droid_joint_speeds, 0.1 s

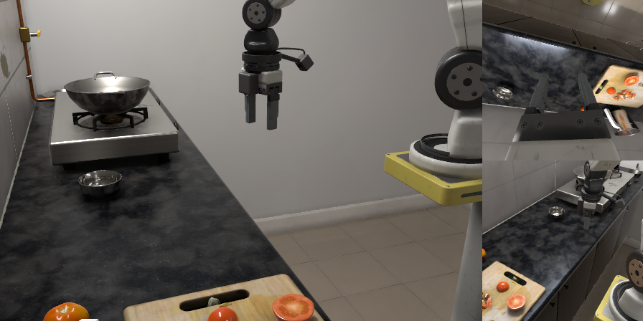R joints 40 7 128 0 45 -61, 361 -215 209, 0 0 -100, -36 93 0, 48. Camera 666 587 445, -30 -89 -35, -95 32 0

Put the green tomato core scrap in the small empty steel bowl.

[-0.66, 0.21, 0.06, 0.10, -0.24, -0.34, 0.37]
